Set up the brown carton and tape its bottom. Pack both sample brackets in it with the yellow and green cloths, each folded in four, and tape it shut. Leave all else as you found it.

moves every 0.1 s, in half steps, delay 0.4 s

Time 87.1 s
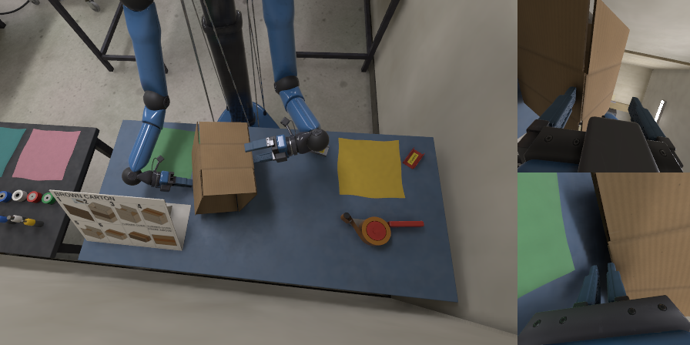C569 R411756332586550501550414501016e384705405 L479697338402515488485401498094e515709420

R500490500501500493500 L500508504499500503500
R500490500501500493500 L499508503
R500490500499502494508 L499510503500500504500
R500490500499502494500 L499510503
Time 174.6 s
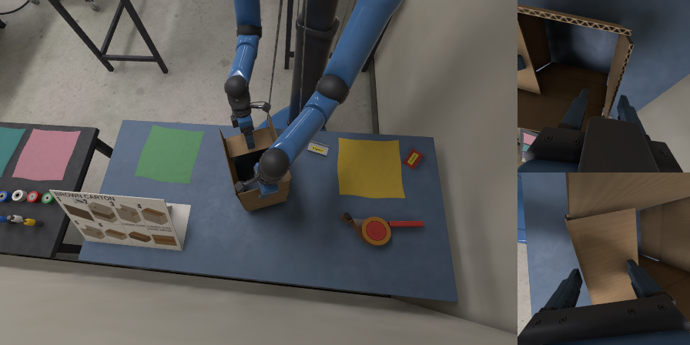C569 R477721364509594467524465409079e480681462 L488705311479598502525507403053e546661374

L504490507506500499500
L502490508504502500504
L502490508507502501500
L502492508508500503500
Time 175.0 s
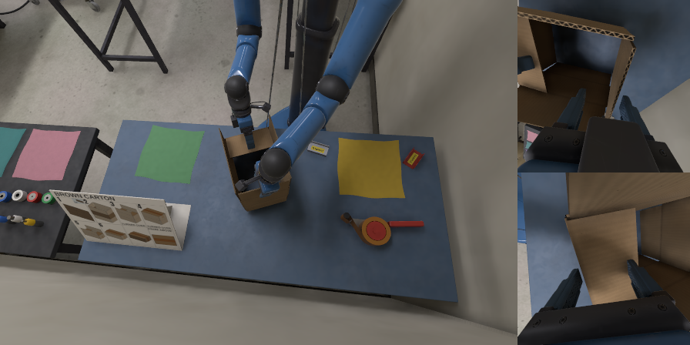C569 R477721364509594467524465409079e480681462 L489703312479598506525511404061e546661373

L502492508508500503500
L501492511507500501500
L499494512507500501500
L497496513507500501500
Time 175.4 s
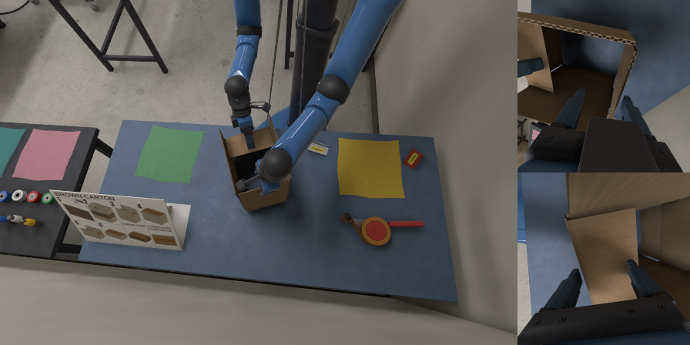C569 R477721364509594467524465409079e480681462 L489701314479597511524516404065e546660372

L497498513506500499500
L497500513504500500500
L496500511504500500500
L496500513
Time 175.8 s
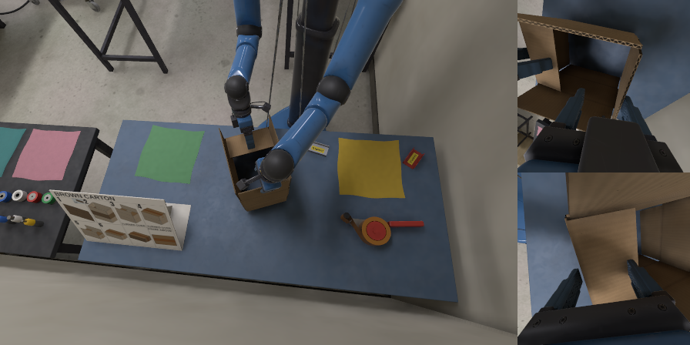C569 R477721364509594467524466409079e480681462 L489700316478596517524522405065e546660372

L496502513
L496502513502500499500
L496502513
L496504513504502500500
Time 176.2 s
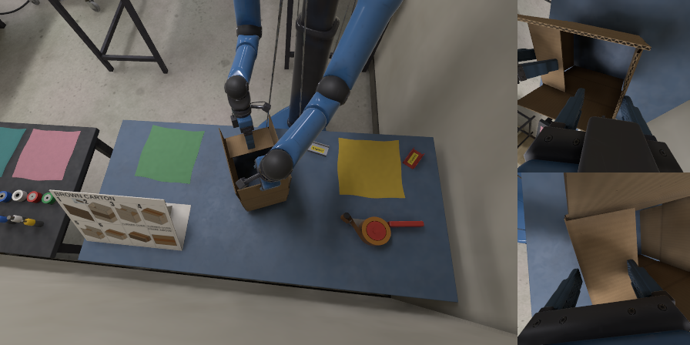C569 R477721364509594467524466409078e480681462 L489700318478596520524525406065e546660372

L496504513
L496504513
L496506513502500499500
L496506513504500498500
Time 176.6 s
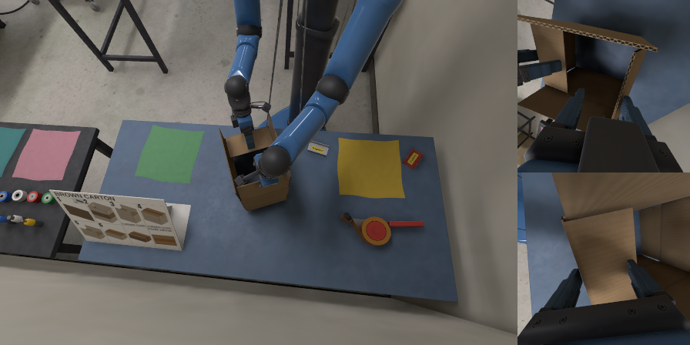C569 R477721364509594467524466409079e480681462 L488700321479596520525525406065e545661373

L496506513
L496506513
L497506513504500500500
L497506513
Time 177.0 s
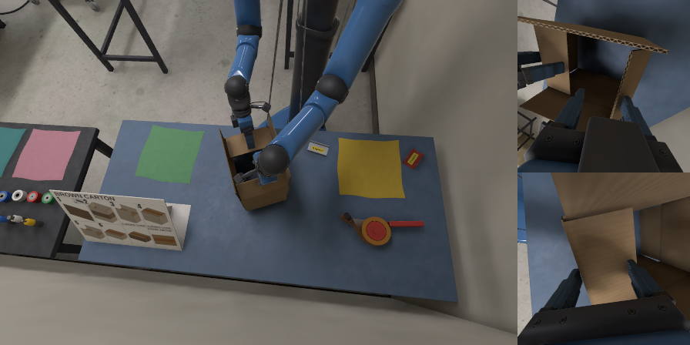C569 R477721364509594467524466409079e480681462 L488701323479595522524526407065e545661374

L496508513
L496508513502500499500
L496508513504502498500
L497508513
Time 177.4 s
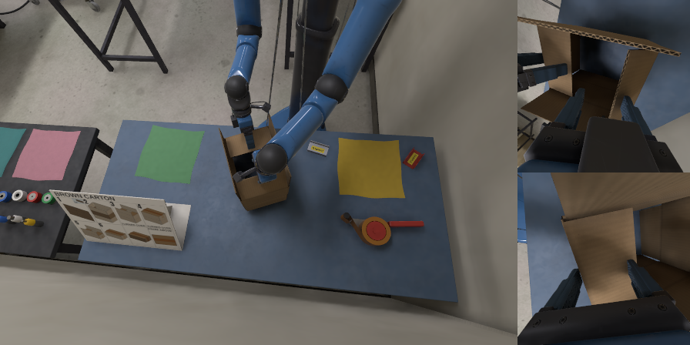C569 R477721364509594467524466409079e480681462 L487702325480595523524527407065e545662375

L496508511503500501500
L496508511
L496508511504500500500
L496510511
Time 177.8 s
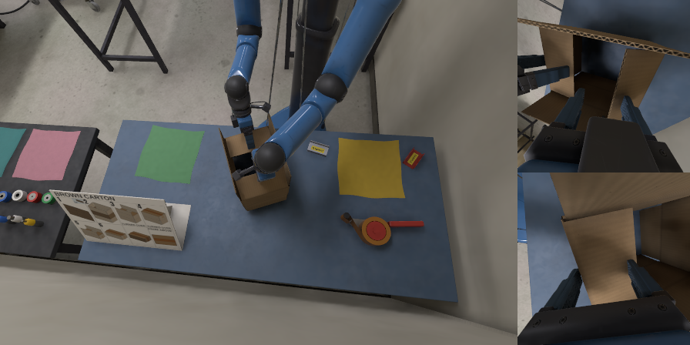C569 R477721364509594467524466409079e480681462 L487703328481595524524528407065e545662376

L496510511
L498510510
L498510510
L498512510
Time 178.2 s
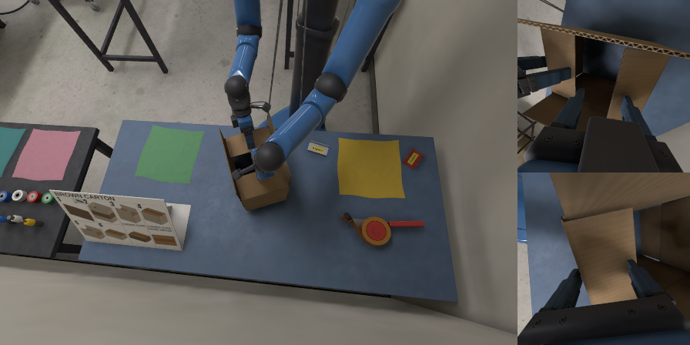C569 R477721364509594467524466409079e480681462 L486705329481595525524529407065e545663377

L498512510
L500512509
L499512507
L499512507501500502500
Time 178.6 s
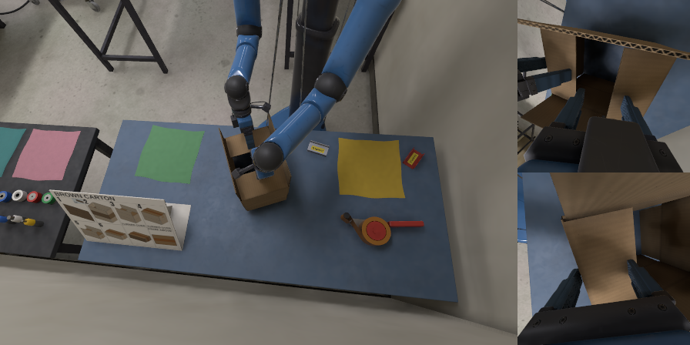C569 R477721364509594467524466409079e480681462 L486706331481595526524530408065e545664378

L499512507
L499514507501498502500
L499514507
L501512506498500501500
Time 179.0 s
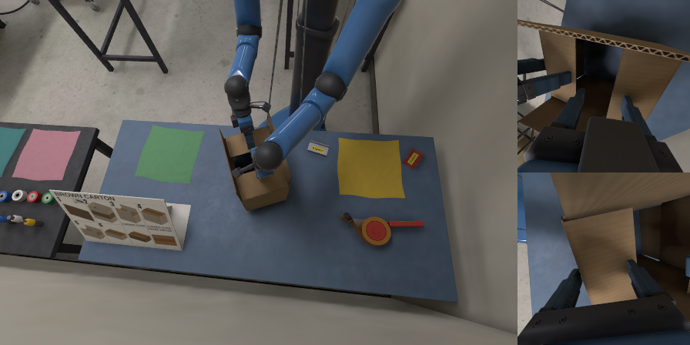C569 R477721364509594467524466409079e480681462 L486709332481595526524530408065e546664379

L501512506
L501514506501498502500
L500516504
L500514504501500502500
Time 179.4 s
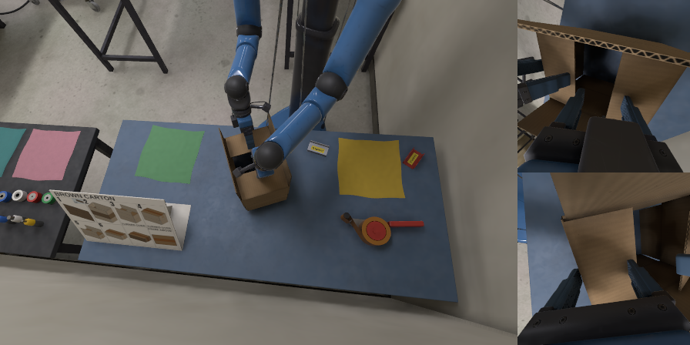C569 R477721364509594467524466409079e480681462 L485711333480595525524530408065e547666380

L502514504
L502514504
L502514504501498502500
L501516502
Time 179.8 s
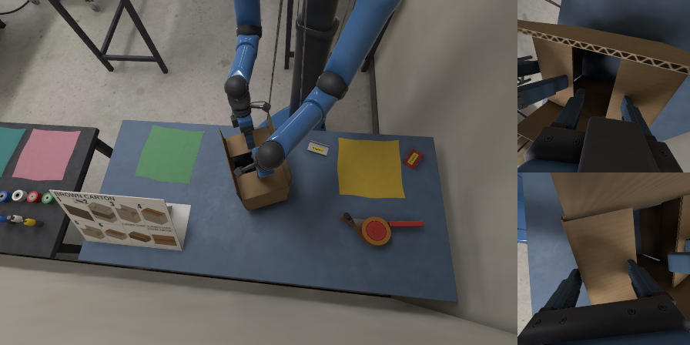C569 R477721365509594467524466409079e480681462 L485713334479595524524529407065e547667382

L501516502
L504514503500500500500
L504514503
L503516501501498502500
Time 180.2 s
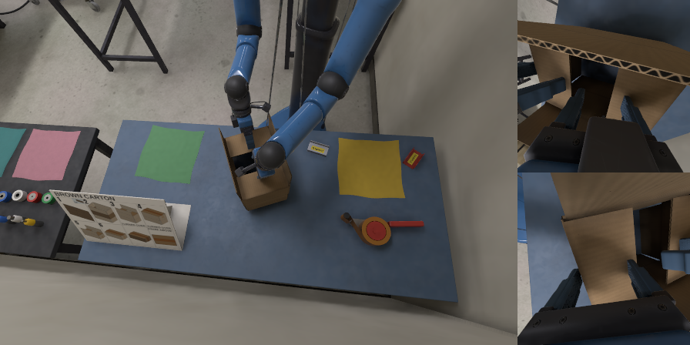C569 R477721365509594467524466409079e480681462 L485716334478595523524528407065e548667383

L502516499
L502516499
L502514499500500500500
L502514499
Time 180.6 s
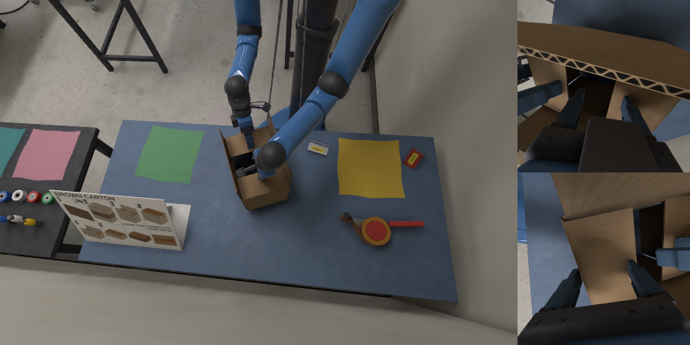C569 R477721365509594467524466409079e480681462 L486718334477595522524527407065e549668383

L502516499
L502516499
L502514499
L503512496
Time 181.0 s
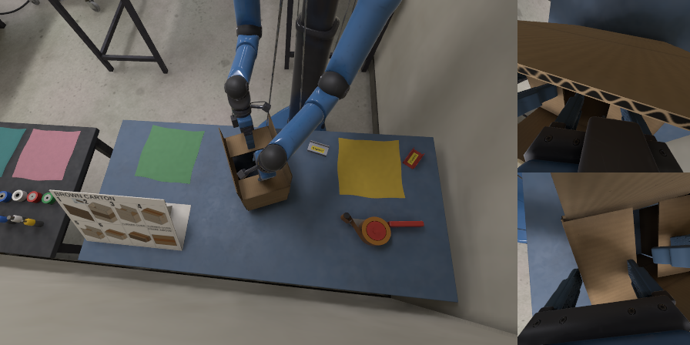C569 R477721365509594467524466409079e480681462 L486721334476595521524527407065e549668384

L503510496
L502508499
hold
hold
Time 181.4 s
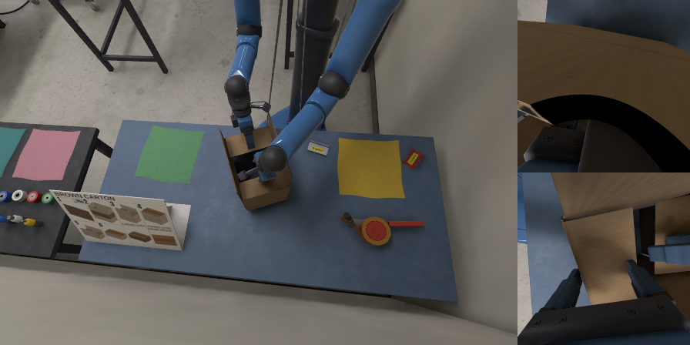C569 R477721365509594467524466409079e480681462 L486723333477595521524527407065e549668383

L499498503
R502498499 L498492505
R502494499 L498482505502498499500
R500488500498500501500 L496472506502498499503
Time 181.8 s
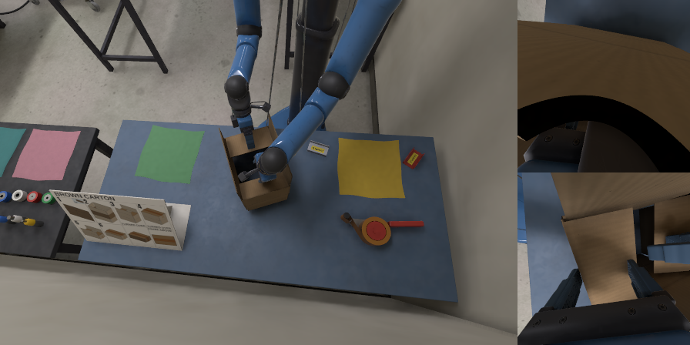C569 R477721364509594467524466409079e480681462 L486724333476595522524527407065e549668383

R498478501 L498464505498498501500
R496472502499502503500 L499462503492500502500
R494466501496502506500 L501464502485500501500
R493464504496502506500 L502468499479498504500
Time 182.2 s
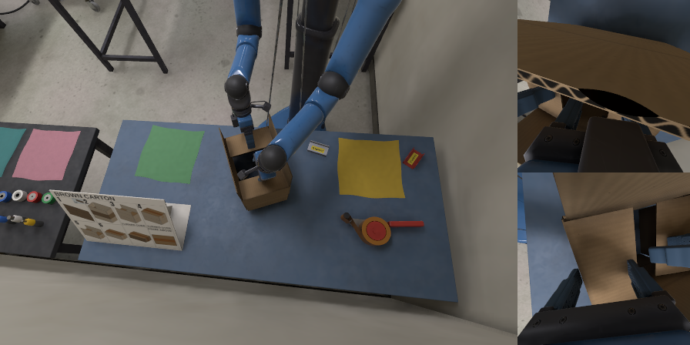C569 R477720364509594466524465409079e480681462 L486720334477595522525527407065e549668383

R493462504496502506500 L504472500476498505500
R492460502496502506500 L505472502474498506503
R490460498496500502500 L506468504477498507500
R488460495497498499500 L509466504481498507500
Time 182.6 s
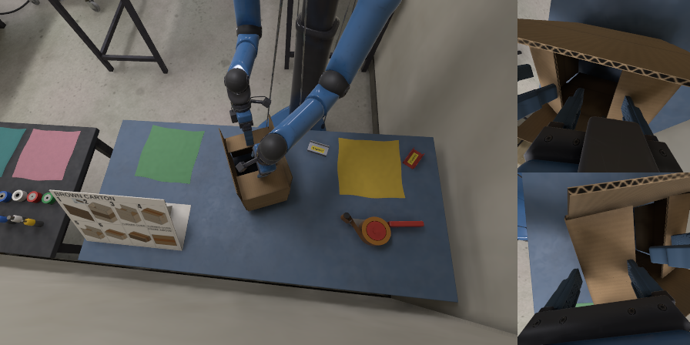C569 R476713365506593464524464410079e480681462 L486712334476596513525520405068e550670386

R487460488499496494500 L511466508488498508500
R487458484501494488500 L512466510494500510503
R488458481502494486500 L512464510496500509500
R487460479502494486500 L513462513497500508500
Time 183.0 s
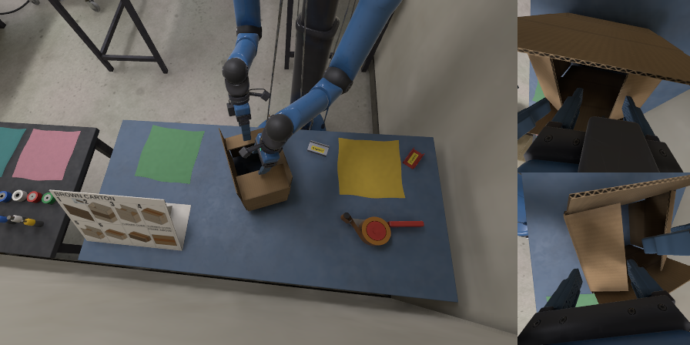C569 R474705365503592462524462411079e480681461 L487705335470595495526504404071e555674394

R485462479504494485500 L514462515498500510500
R484464477504494485500 L516468514496500511500
R482470473503494487500 L521476514496500511500
R480478470504494489500 L523482515497500513503
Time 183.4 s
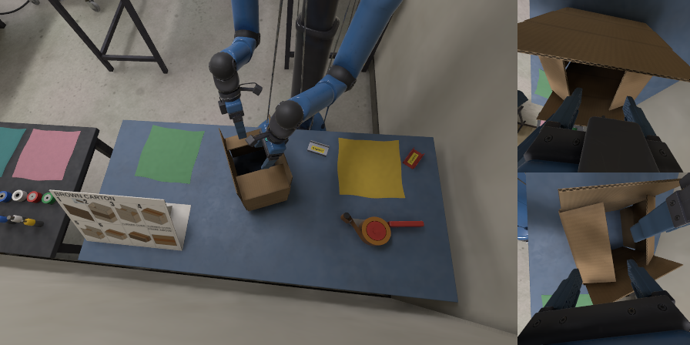C569 R471695361513592462525460412079e478680453 L490697337463593490527500404074e559676398

R479488466505496488500 L530488514496500513500
R475494463504496489500 L533494517496500513504
R474498462504496491500 L533498517496500513500
R474498462505496493500 L533498517496500513500
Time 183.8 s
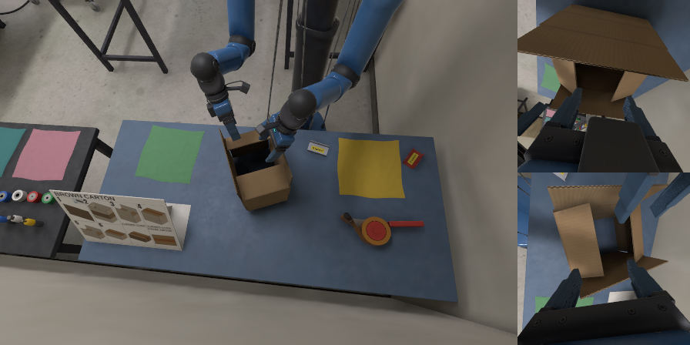C569 R467689356523591465524460412079e473678442 L493691340457589488527500404074e563678401

R473500464505496493500 L533500517496500513500
R475504463505496493500 L532502515496500515500
R479510466508496494500 L527508513496500515500
R484518468511498495500 L523516511495500516503
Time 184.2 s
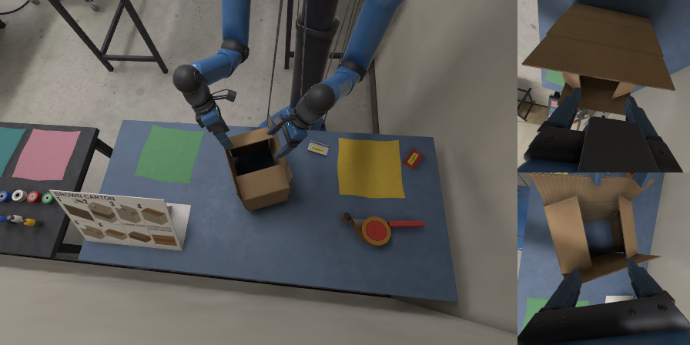C569 R461687347533590470524461411079e468674432 L502689344446583485527500404078e570680409

R487528470514498497500 L519524511495500516500
R489534474518498500500 L514530511495500516500
R494536479521500501500 L510532506496500513500
R498536483521500501500 L507532505496500511500
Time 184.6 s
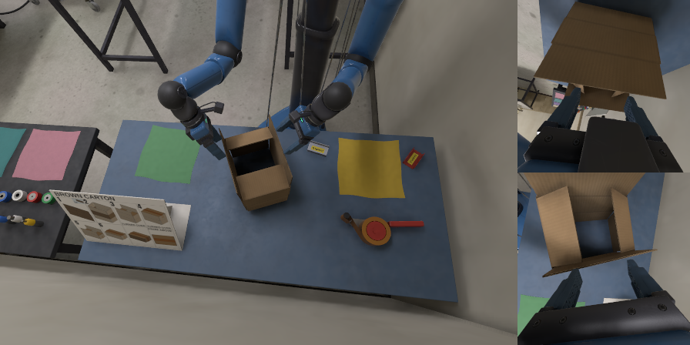C569 R455689340539589476525465410079e462669422 L508691347437576483527500404078e578681419

R503532487519498502500 L502530504497500508500
R504526494518500504500 L499526503499500507500
R504518500513500504500 L498518501
R505510502508500503500 L497510499
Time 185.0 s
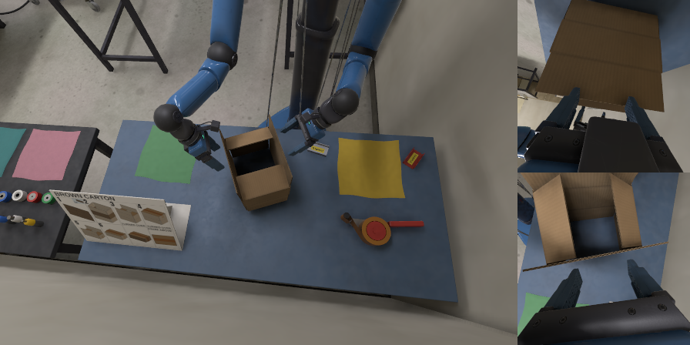C569 R453695335540591488525476406079e459663413 L511696348430568481527500404081e582681430

L497504499
R500500500
hold
hold
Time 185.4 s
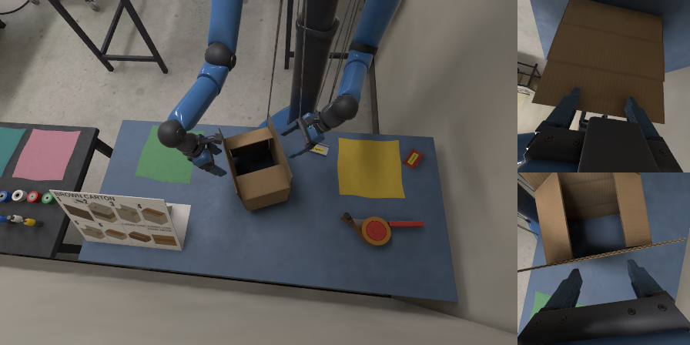C569 R454701333539592500526489404079e459658407 L511702349426564480527501404081e583680433

hold
R503500501 L498498501
R504500500 L496498500
R507500501503498501500 L495498498497498499500
R509500500 L493496499
R509498500503498501500 L493496499
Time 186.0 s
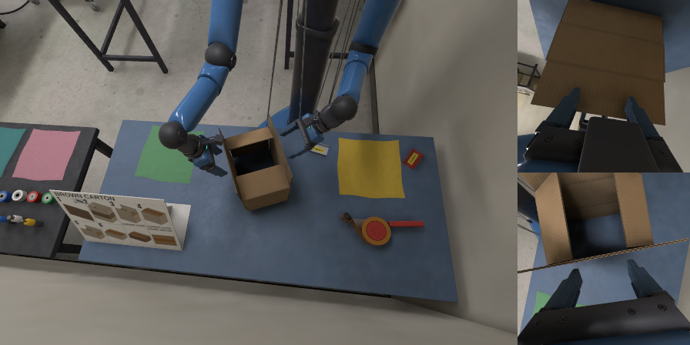C569 R455702333538592502526491404079e459657407 L511703348426564480527501404081e583680433

R510498502 L492496497
R510498502 L490498498
R508500503 L490498498
R508498503 L492498497
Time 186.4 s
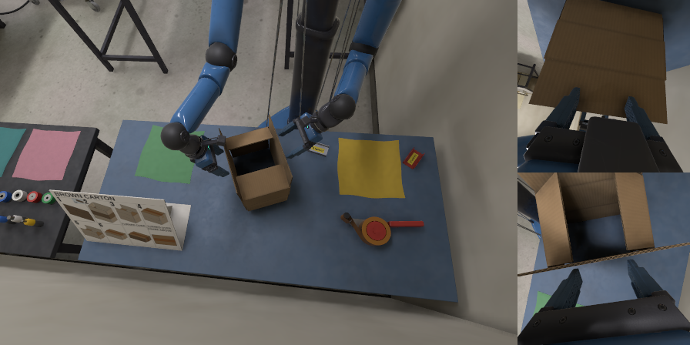C569 R456702333538593503527492404079e460657406 L509702348427564479528500404081e584680433

R508498503 L491498496
R509498504 L489498496
R509500504502500499500 L490500498
R513500504 L489500496
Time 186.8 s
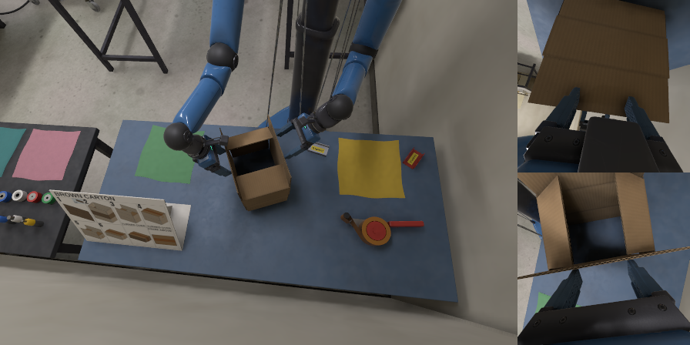C569 R458702333537593504528493404079e461657406 L507702348427564479528500404081e583680431

R500500500500500500500 L500498500
hold
R500502500
hold
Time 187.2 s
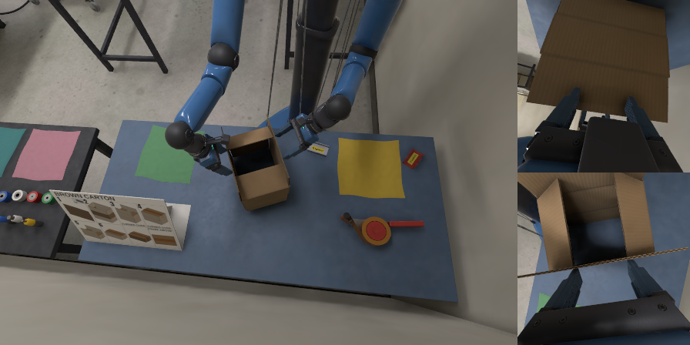C569 R459701333537593504528493404079e461658407 L506702347427565479527500404081e583680430

L500500500
hold
R498498501499500498500
R495496498496500497500
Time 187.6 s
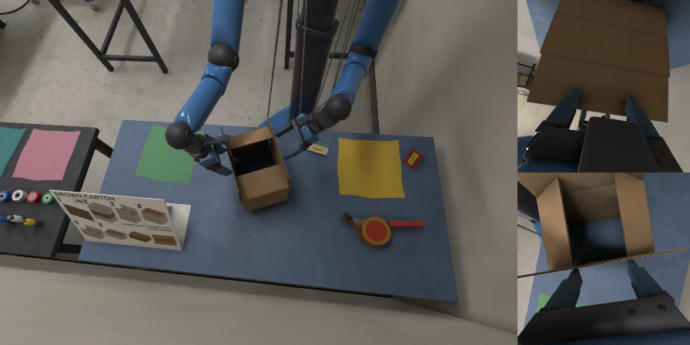C569 R459701333537593504528493404079e461658407 L506702347427564479527500404081e583680430

R489490496491500496500
R485482496486500494500
R484476499482500496503
R487468504479500497500
R496464509479502497505
R504462512479502499500
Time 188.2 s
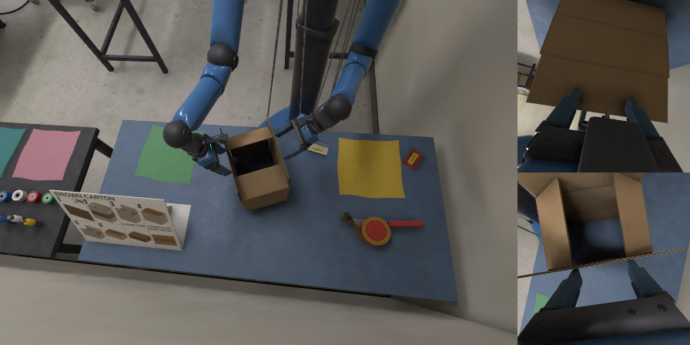C569 R458700333539592501528489404079e460658407 L506702347426564479527500404081e583680430

R512466514481502503507
R519472515485504505500
R525480514489504505500
R531488513494502505500
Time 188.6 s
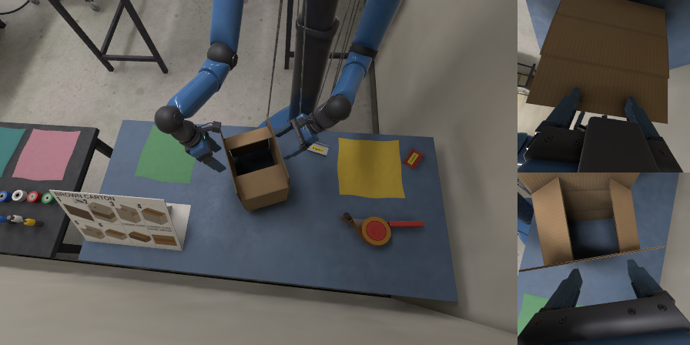C569 R455694334541590486527474407079e460663413 L506702347427564479527500404081e583680430

R538494512496502506505
R540498513496502506500
R541502511497504508500
R539506512500504509500
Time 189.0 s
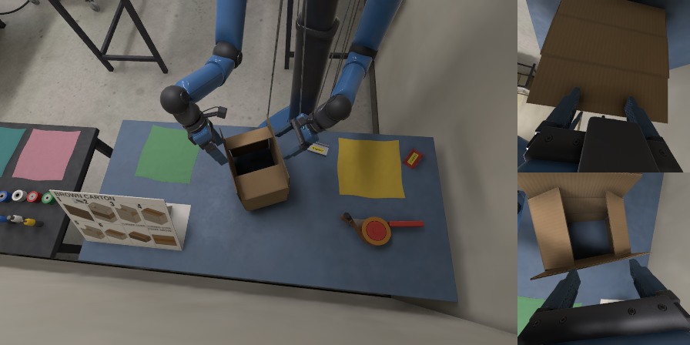C569 R459687337537589474526464410086e463668420 L506702347426564479527500404081e583680430

R535510512502502508503
R530518507504502507500
R527528504506502508500
R524536504508502507500
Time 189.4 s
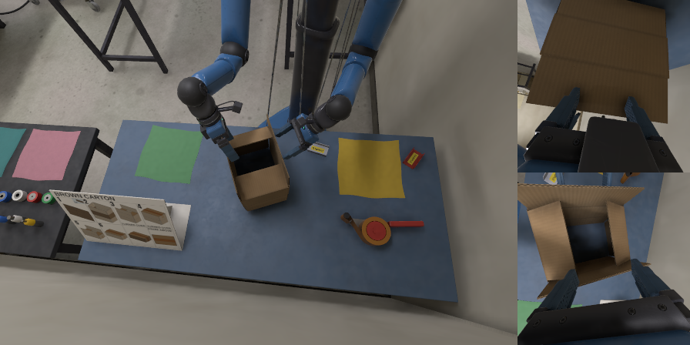C569 R468687339531591471526463411091e469671424 L506702347427564479527500404081e583680430

R521536503510500506500
R518532504510500506500
R513524503507500505500
R508516503504500504500
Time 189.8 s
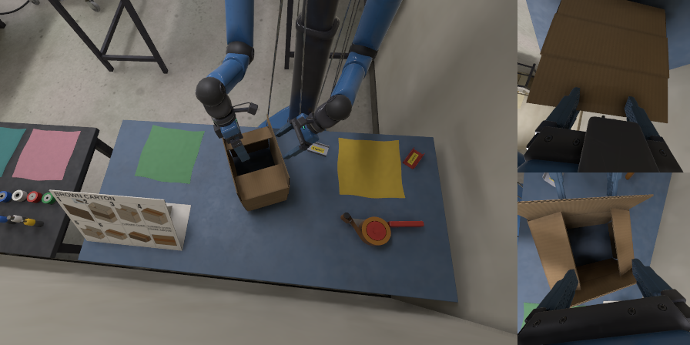C569 R475691341525593474526467409094e473673427 L506702347427564479527500404081e583680430

R504508500
R503504501
hold
hold
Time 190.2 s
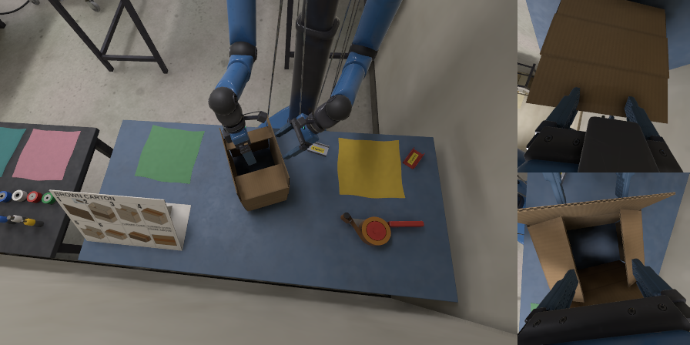C569 R479698341520596480527475407094e475673427 L506702347427564479527500404081e583680430

hold
R500500500
R500504500500502500500
R500508500
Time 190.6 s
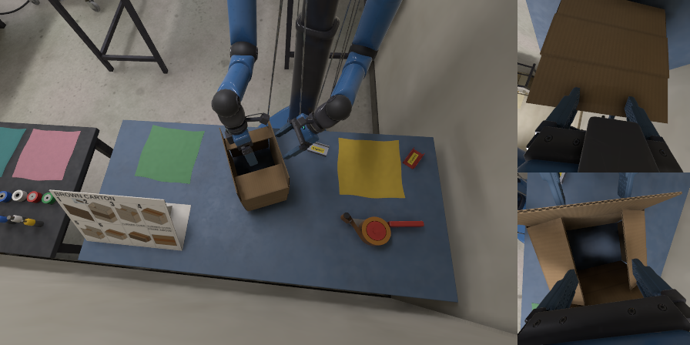C569 R480700342519596481528476407094e476673427 L506702347427564479527500404081e583680430

R500510500
R499512498
R499512498
R499512498
R501512497
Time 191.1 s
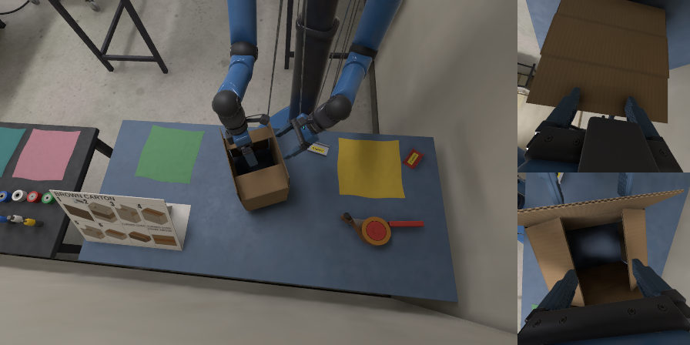C569 R480701341519596481527476407094e476673427 L506702347427564479527500404081e583680430

R503512496
R502512495
R502512495
R502512495
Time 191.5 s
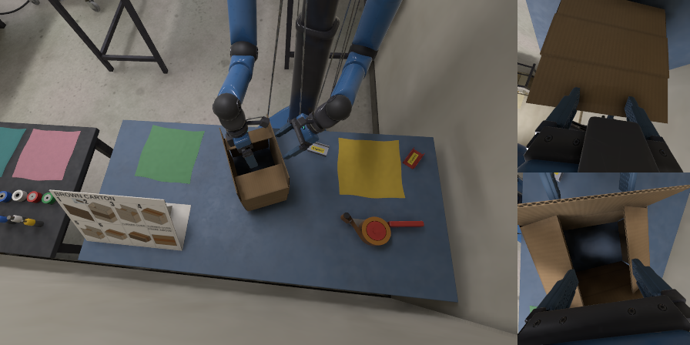C569 R479704341519596481527476407093e476673427 L506702347427564479527500404081e583680430

R502512495
R500512496501502502500
R501512497
R501512497
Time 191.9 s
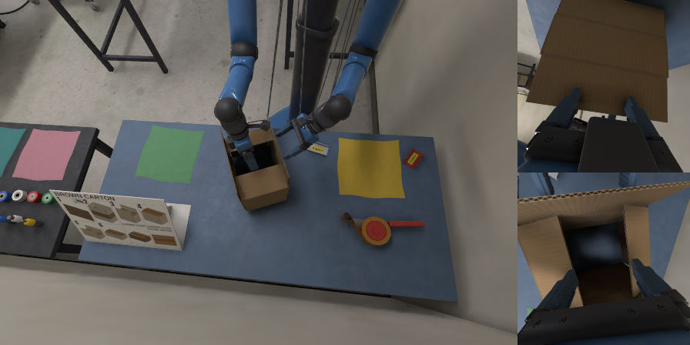C569 R480706340519596481527476407094e476673427 L506702347427564479527500404081e583680430

R501514497503500501500
R501514497505500502500
R502512499507500501500
R500514500508500503500
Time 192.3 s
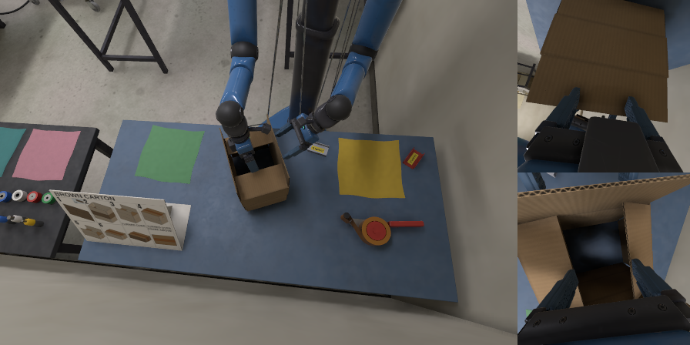C569 R480709339518597481526477406093e477673427 L506702347427564479527500404081e583680430

R500516500508500503500
R501516502510500502500
R499514503511500504500
R497514504511500504500
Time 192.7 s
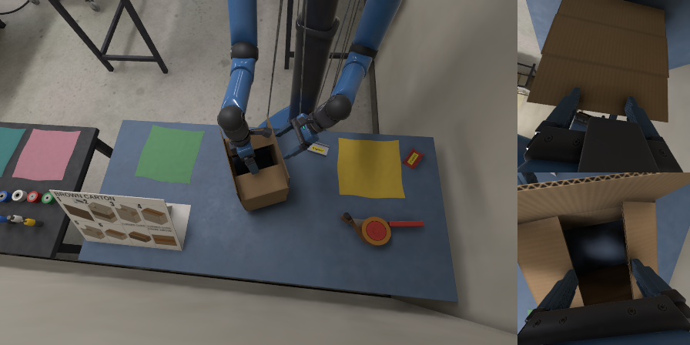C569 R480712338517597485526481405093e477672425 L506702347427564479527500404081e583680430

R498514505511500504500
R500514504511500504500
R499514503510500502500
R499514503508500503500
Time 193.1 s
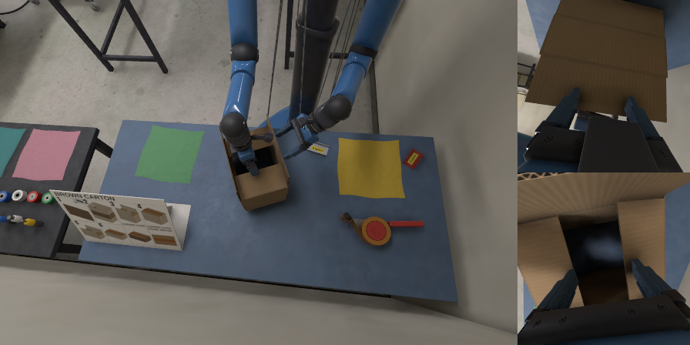C569 R480715338515599493527489404093e477670422 L506702347427564479527500404081e583680430

R499510503505500502500
R499506503504500500500
R499504503
hold
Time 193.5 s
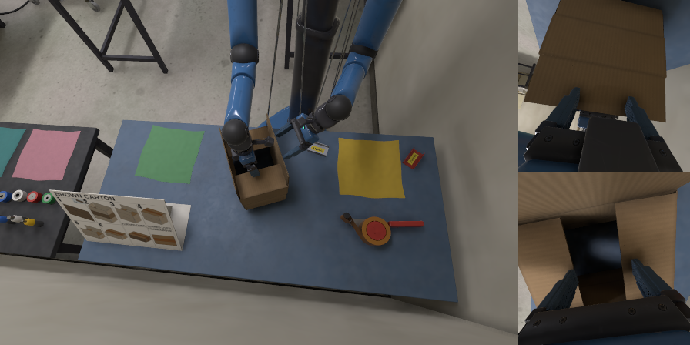C569 R480718339513599501527497404093e477669418 L506702347426564479527500404081e583680430

hold
hold
L497500499
L493500499
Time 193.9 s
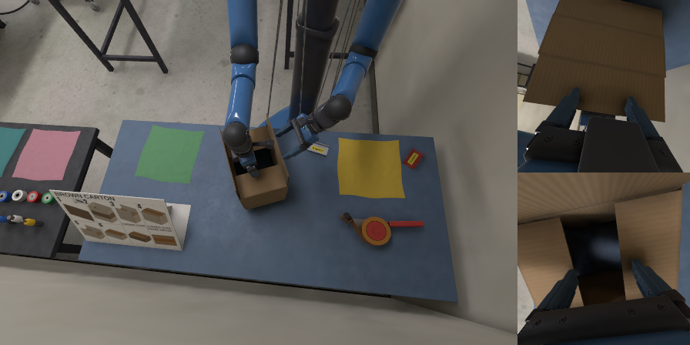C569 R480719339512599503527500404093e477668417 L506702347426564479527500404081e583680430

L490498498
L487498497499500503500
L487500497
L487502497
L487502497501500502500
L487502497499500503500
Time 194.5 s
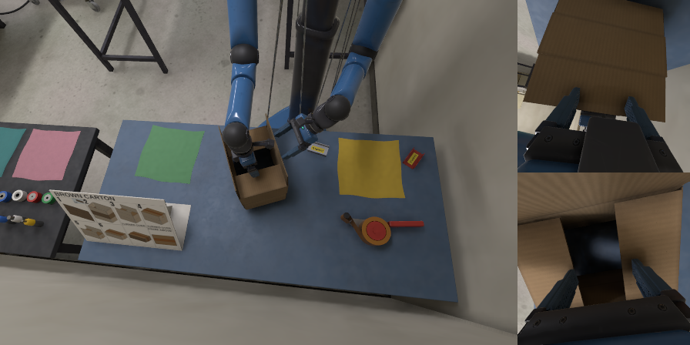C569 R480719339512599503527500404093e477668417 L505702347427564479527500404081e583681430

L487502496
L487502496
L488502495499500503500
L488504495
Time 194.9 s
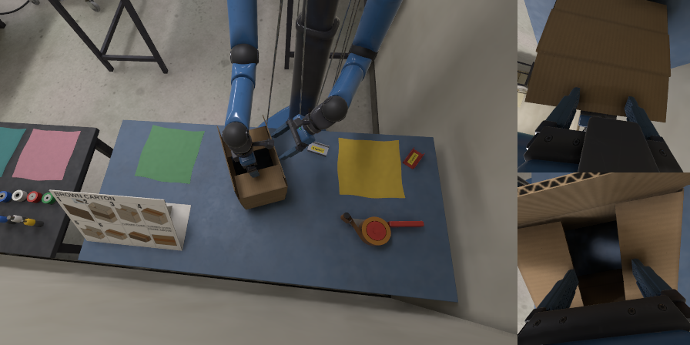C569 R480719339512599503527500404093e477668417 L503702347426563478528500404081e583681429

L487504496499502503500
R503504501502498499500 L487504496
L487504497
L487506496501500502500
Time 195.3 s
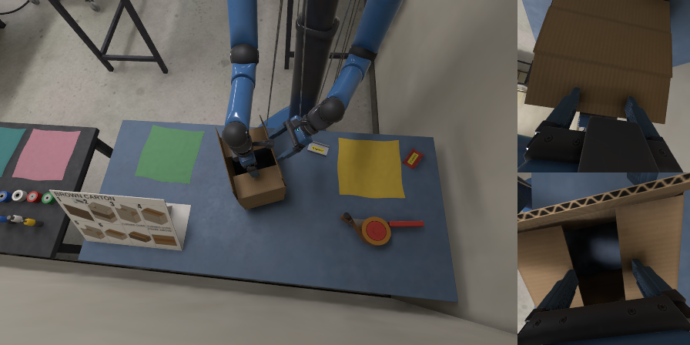C569 R480719339512599503527499404093e477668417 L501702346425562478528500404081e582681428

L487506496499500503500
L487506496499502503500
L487508496
L487508496
